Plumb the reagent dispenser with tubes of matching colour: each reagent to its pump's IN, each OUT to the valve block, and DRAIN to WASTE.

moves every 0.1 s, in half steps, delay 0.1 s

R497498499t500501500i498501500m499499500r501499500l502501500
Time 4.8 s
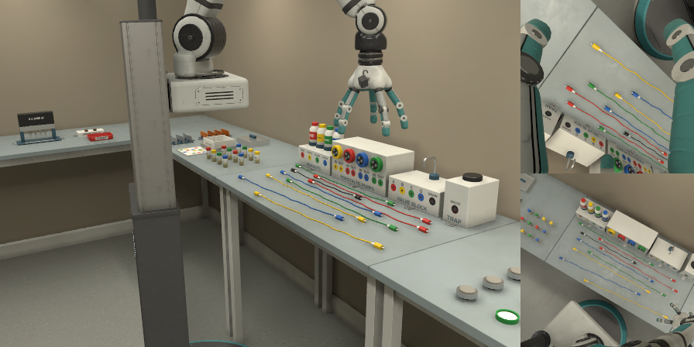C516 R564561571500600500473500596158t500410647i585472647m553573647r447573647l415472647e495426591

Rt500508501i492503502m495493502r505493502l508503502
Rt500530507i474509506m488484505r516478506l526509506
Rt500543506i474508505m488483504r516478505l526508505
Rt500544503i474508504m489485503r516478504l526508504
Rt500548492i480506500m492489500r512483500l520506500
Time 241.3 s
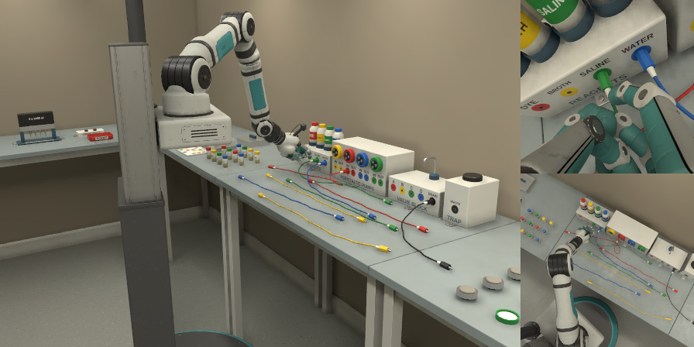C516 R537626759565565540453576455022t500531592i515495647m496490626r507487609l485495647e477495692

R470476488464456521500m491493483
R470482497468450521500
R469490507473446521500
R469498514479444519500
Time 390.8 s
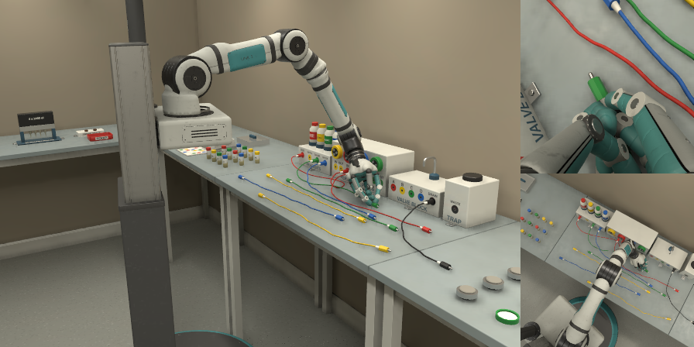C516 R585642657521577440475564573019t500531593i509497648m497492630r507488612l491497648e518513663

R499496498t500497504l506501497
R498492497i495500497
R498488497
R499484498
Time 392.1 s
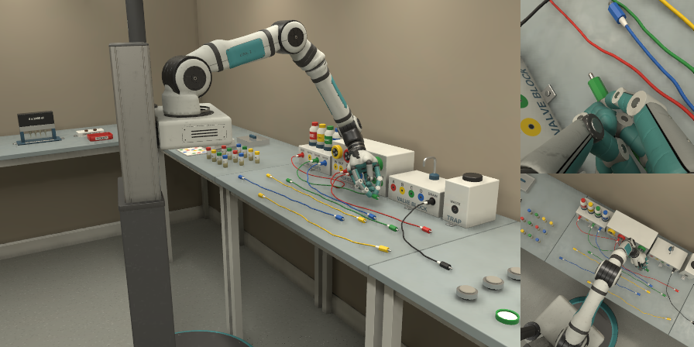C516 R585634657521577440475564573019t500530591i510497648m497492629r507488611l491498647e516507662

R493486500497490502500
R485486502495482503500
R480490505493474504500
R474494504491468505500
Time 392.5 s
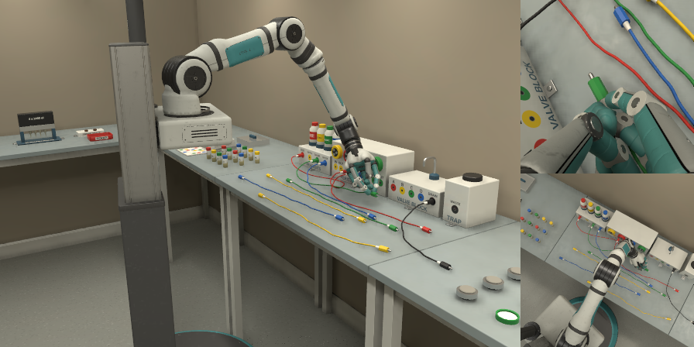C516 R582632658528575440462566565019t500529592i510497647m497491629r507488611l491498647e514503663

R471496506491464505500
R471496506491464505500
R471498506491464505500
R472498507491464505500
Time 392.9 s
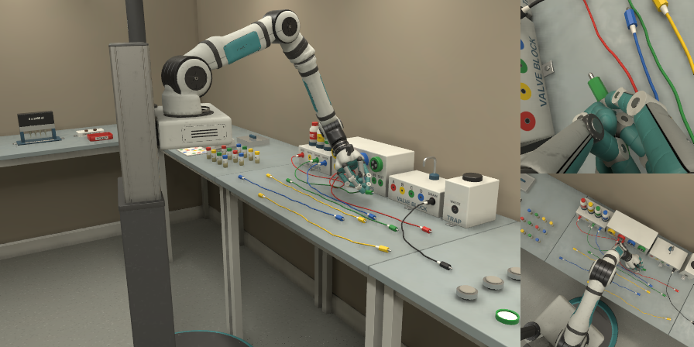C516 R577632660541572445444568548019t500529591i510497647m497492629r507488611l491498647e510498666

R473498509491466505500
R476498510491466505500
R477498512491464505500
R480496517493464504500
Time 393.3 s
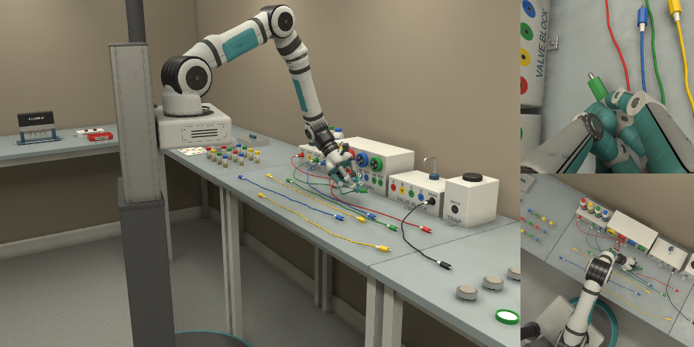C516 R572632663552571452432568527019t500529592i510497647m497492629r507488611l491498647e507494668

R483496519493464504500
R488498519491464505500
R492498518491464505500
R495496519491466505500
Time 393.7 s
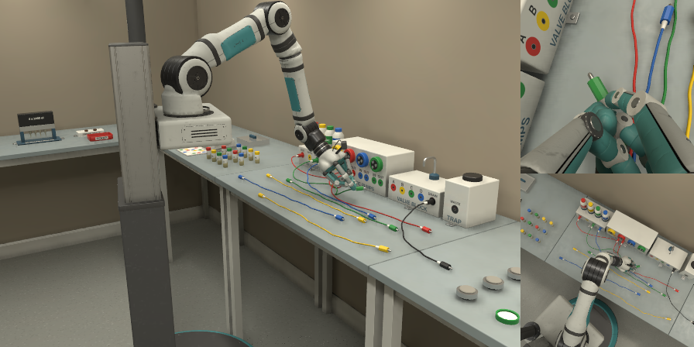C516 R570631668561570463425566503019t500529591i508497647m497492629r507488611l492498647e505492669

R499496522491466505500
R501496521491464505500t500498506i501501500
R502496520491464505500
R504496519492464507500
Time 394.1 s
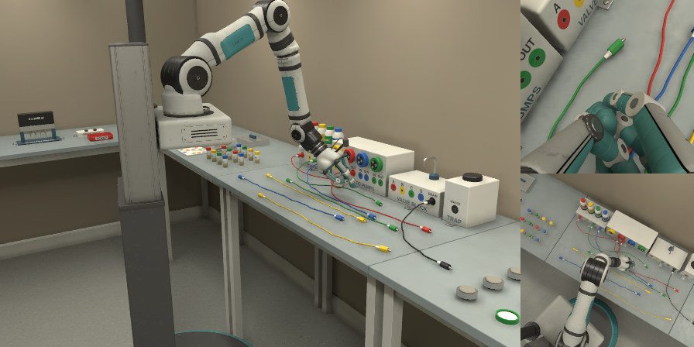C516 R571631673565571473424563482019t500529591i508498646m497491629r507488611l493498646e504490668

R507496519495464508500t500498506
R510496517497464507500t500498507m495498495
R513498513499464505500i499500500
R514498512500464507500t500499508
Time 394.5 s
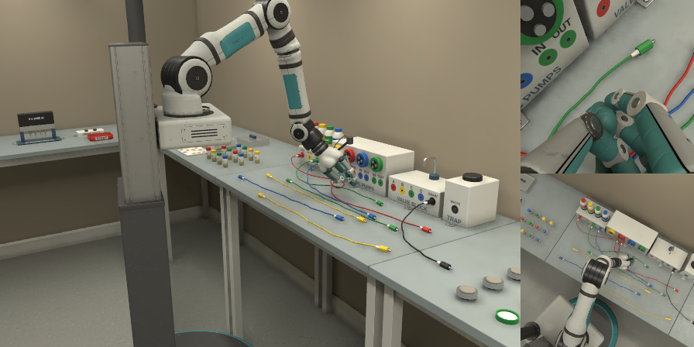C516 R573631677567573488429558460019t500529593i508498647m497491629r507488611l493498646e505488665

R517498513500466507500
R519498512499472505500
R522498510499478505500t500497505
R523500512499486503500t500497504r503498495
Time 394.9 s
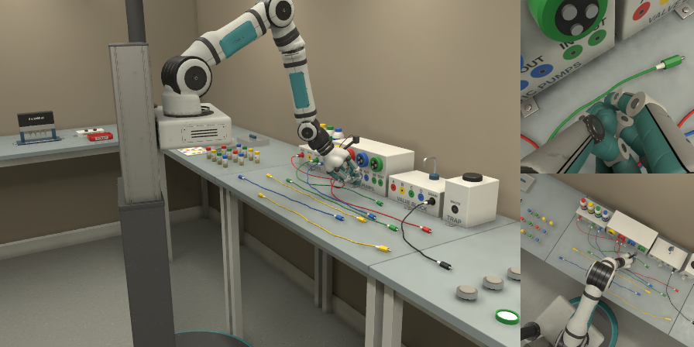C516 R577631681564577501436554445019t500530593i508498647m497492629r507488612l493499646e507487661

R523500512
R514500508
Rt500498506
Rt500498507
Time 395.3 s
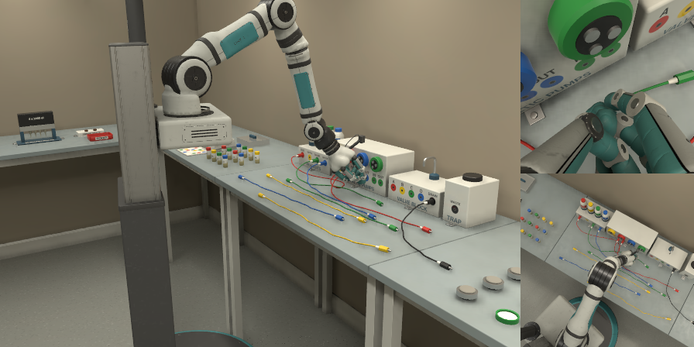C516 R581632682564577503437554444019t500529592i508498647m497492629r507488611l493499646e508489660

hold
R498498497500502500500t500499508m491491483r505495483
R491496493503510501500
R482492490507520500500m491491483
R476488484511534498500m491492484r505495483
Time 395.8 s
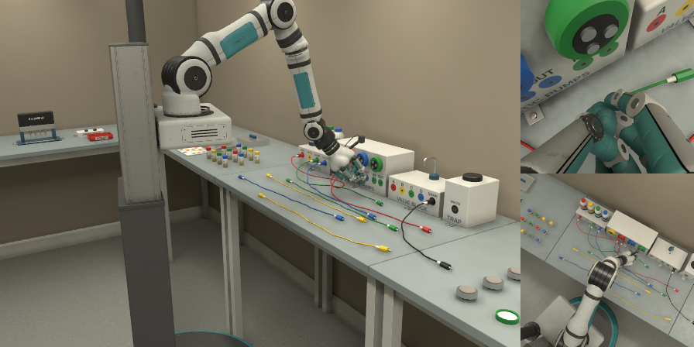C516 R580631682564577501435555448021t500531592i508498647m496490627r507488610l494498646e507488661

R477488477513548499500t500497508m491492483r505495483
R488490472516556495500
R504492467518558494500
R517496466516558493500m491492483
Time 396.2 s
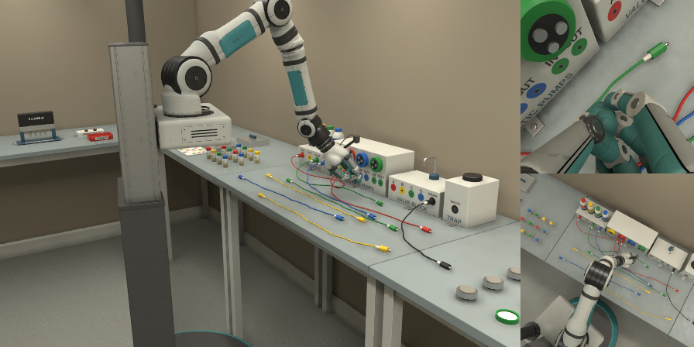C516 R577629676563576484422561485021t500531592i508498647m496490627r507488609l494498646e506487663

R523502468516558493500
R522512475518558491500
R522518478518556491500
R518520483515550494500
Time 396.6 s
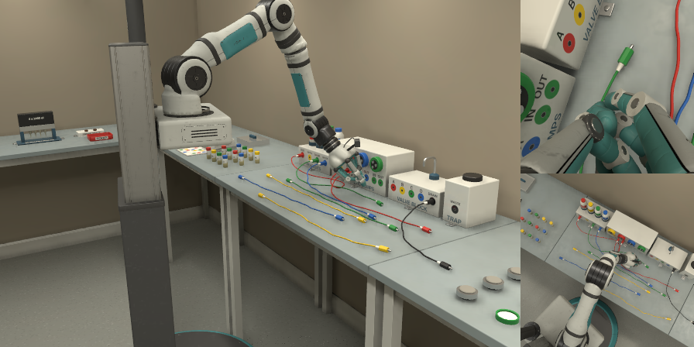C516 R581631670558575470427565521021t500531592i508498647m496490626r507488609l495498646e508493664

R515520486513542495500
R511516491510530497500
R508510493506520499500
R502504496503510498500
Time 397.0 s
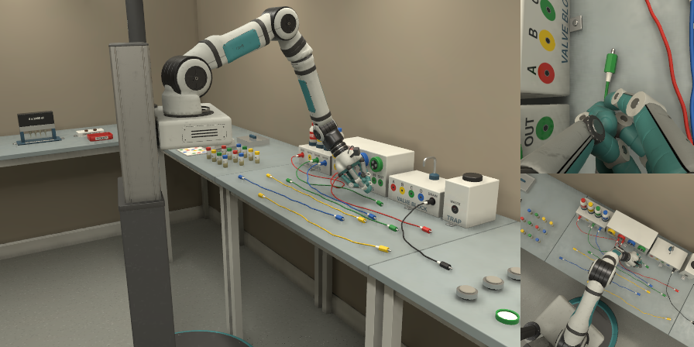C516 R584635668551577461438564545021t500531591i508498647m497490626r507488609l495498646e511498665

hold
hold
Ri510496501l489496501
hold
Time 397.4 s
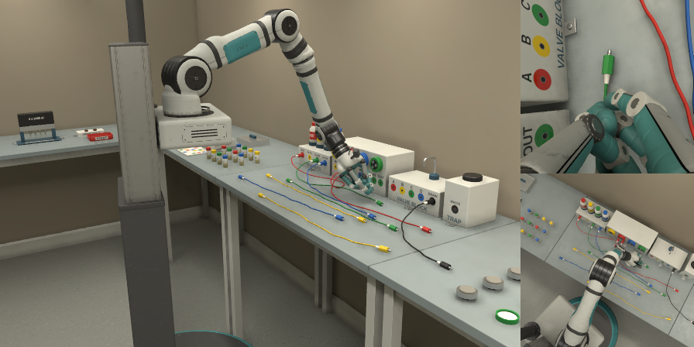C516 R584636668551576460440564547021t500531592i509498647m497490626r507487609l495498646e511498665

Ri509497500
Ri504499499l494498501
Rl497499500
hold
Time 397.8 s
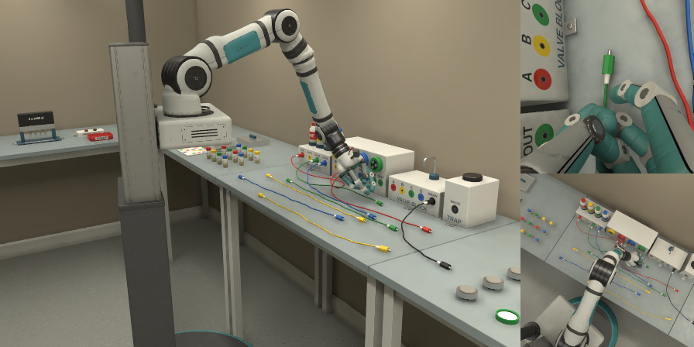C516 R584636668551577460440564547021t500531591i517495646m497490626r507488609l483494646e511498665

hold
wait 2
R510508489500504500500m494498494r503498494
R522518482500508500500
R523526480500508500500m494498494
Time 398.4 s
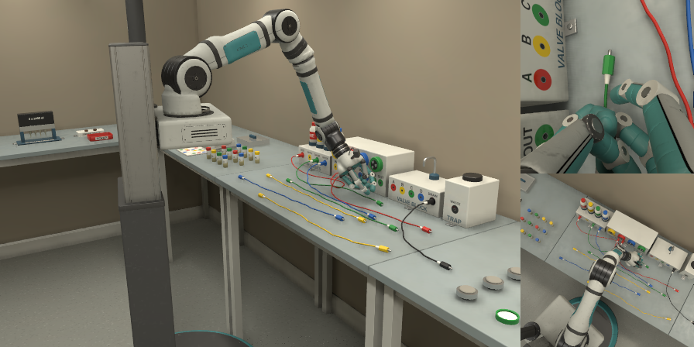C516 R586637667550576459441564548020t500531592i517494646m497491627r507488610l483494646e513501664

R519526482500508500500t500497506m495497494r503498494
R509520488500508500500m495497494r503498494
R499512494502512499500
R491504496502520499500m495497494
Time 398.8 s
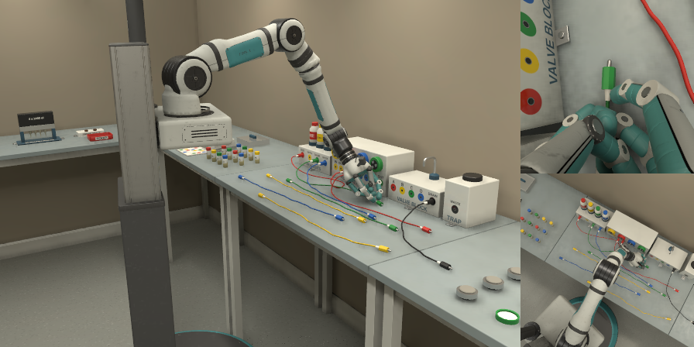C516 R589642664547577456444564552019t500530591i517494646m497491628r507488610l483494646e515507664

R486500497500526500500
R483498494500532500500t500498507
R481498495500536500500t500498508
R483498494500538500500t500498508
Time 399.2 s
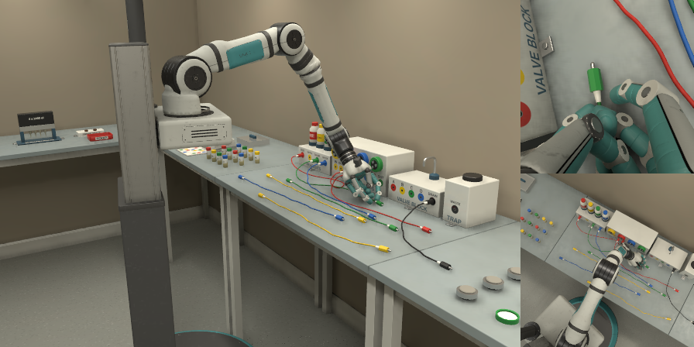C516 R586643663537577448456564563020t500530592i517494646m497491628r507488610l483494646e515510666

R483498494500536500500t500498508
R484498493500532500500
R485498495500526500500t500497506m495497494r503498494
R490498494500518500500t500497505
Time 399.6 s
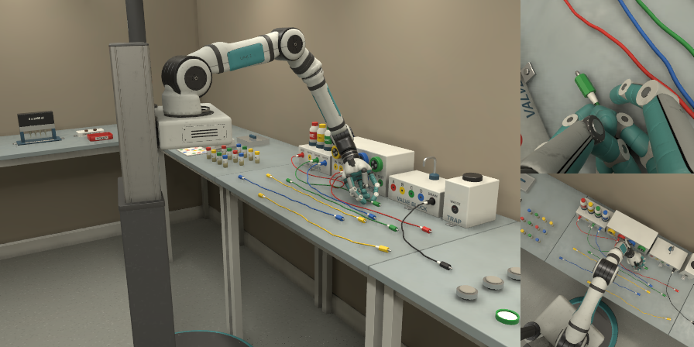C516 R582643662523577440473564572020t500531592i517494646m497492628r507488611l483494646e516513666

R493498497500512500500m495497494
Rt500497506
Rt500497507
hold
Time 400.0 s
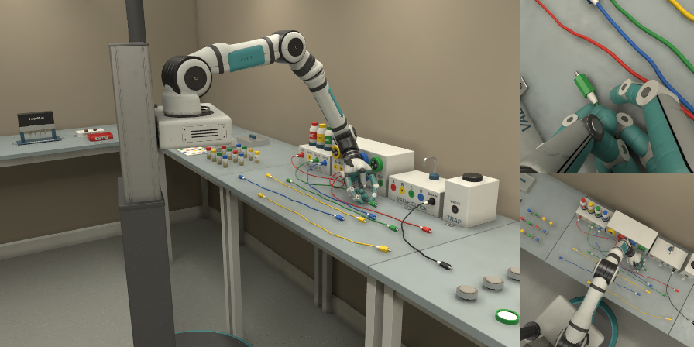C516 R581643662519576438478565573019t500530591i517494646m497492628r507488611l483494646e516514666

Rt500498508
Rt500498508
Rt500498508
hold
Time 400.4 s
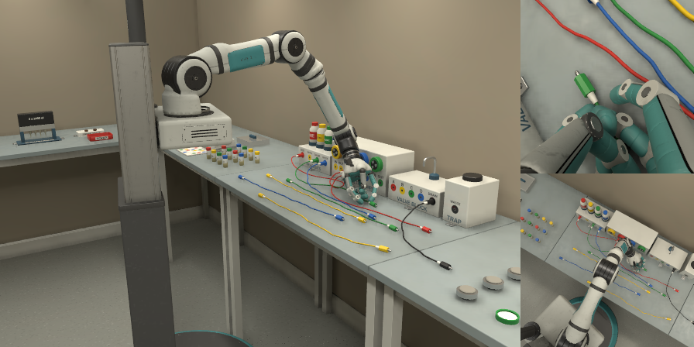C516 R581643662519576438478565573019t500530592i517494646m497492629r507488611l483494646e516514666

Rt500497506r503498494
Rm495497494
R502498496500496500500
R506496494500490500500
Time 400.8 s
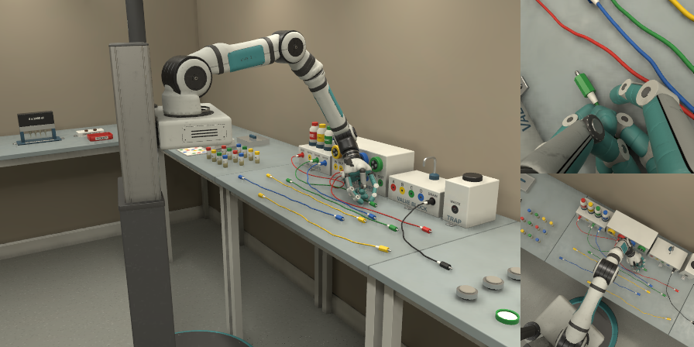C516 R581643662519576438478565573019t500530591i517494646m497492629r507488611l483494646e516514666

R509496492500486500500
R510496489500486500500t500498507
R510498485502490499500t500498507
R509498480t500498508
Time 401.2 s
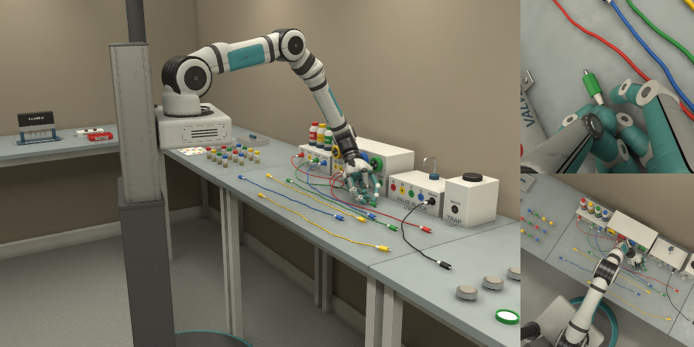C516 R584642660524576440471565571019t500530592i517495646m497492629r507488611l483494646e516512665

R507498480500498500500
R506498483
Rt500497506r503498494
R500498496t500497505m495497494
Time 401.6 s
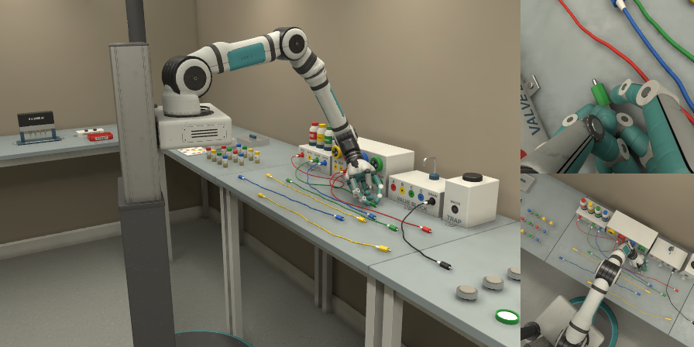C516 R585642657525576441470564570019t500530592i517495646m497492629r507488611l483494646e517512663

hold
Rt500497506
Rt500498507i497501500l503501500
hold
Rt500498508i497501500
Rt500498508i497501500l503501500
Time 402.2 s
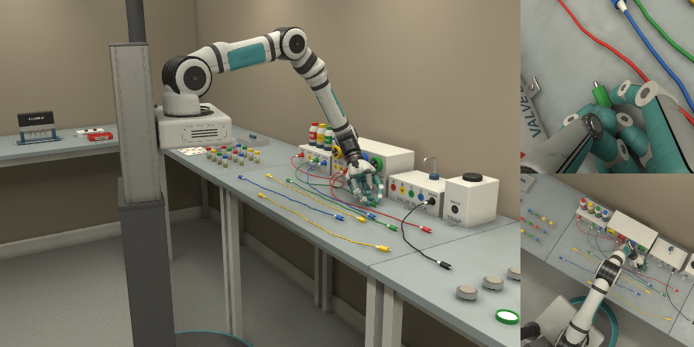C516 R585642657525576441470565570019t500530592i515495646m497492629r507488611l485495647e517512663

Ri497501500l503501500
Rt500498507i497501500
Rt500497506i497501500m495497495l503501500
Rt500497506l503502500
